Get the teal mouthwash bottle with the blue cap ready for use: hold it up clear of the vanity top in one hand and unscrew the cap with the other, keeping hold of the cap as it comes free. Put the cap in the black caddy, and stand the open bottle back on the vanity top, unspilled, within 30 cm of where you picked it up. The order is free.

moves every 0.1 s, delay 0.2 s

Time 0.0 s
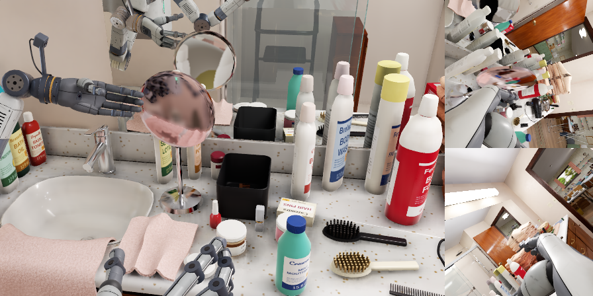C529 R490583338520494598595475479096t515488623i521606624m504606625r487607622l472604602e404632305 L449593474585494447450458424096t515512623i521394624m504394625r487393622l472396602e367637445

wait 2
Li501500500r500511501l500502501
Li502500500m501500500r500542494l502524507
Lm502500500r502564467l506554496
Li502500500r503553448l507562468
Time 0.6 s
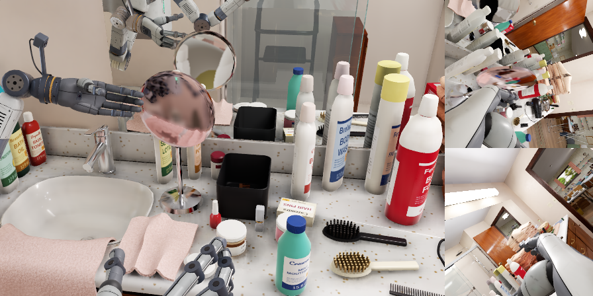C529 R490583338520494598595475479096t515488623i521606624m504606625r487607622l472604602e404632305 L449593474585494447450458424096t515512623i521394624m504394625r487395622l472396602e367637445

Lr502525453l504539454
Ll501513464
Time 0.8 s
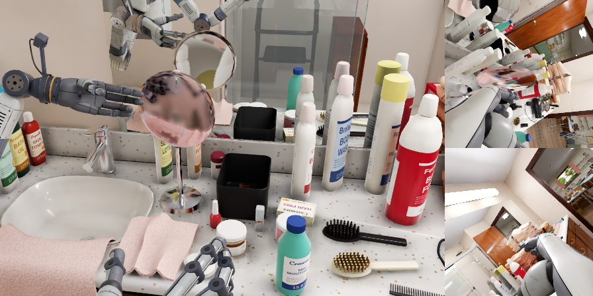C529 R490583338520494598595475479096t515488623i521606624m504606625r487607622l472604602e404632305 L449593474585494447450458424096t515512623i523395624m505394625r488435615l474421609e367637445

Lr500500492l501500485
Lt500499500i500501500m500501500r500500497l501500494
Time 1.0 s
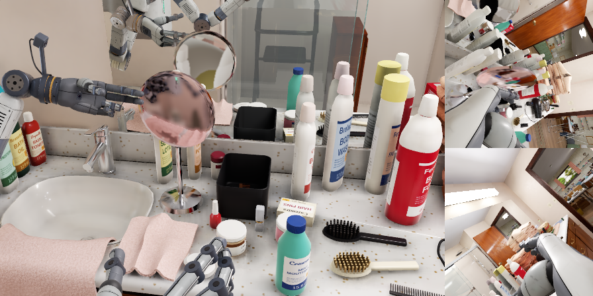C529 R490583338520494598595475479096t515488623i521606624m504606625r487607622l472604602e404632305 L449593474585494447450458424096t515512623i524395624m506394625r490460575l478462578e367637445

L503500498501501500500t500488501i500515501m500512500l501500496
L508500494503502501500
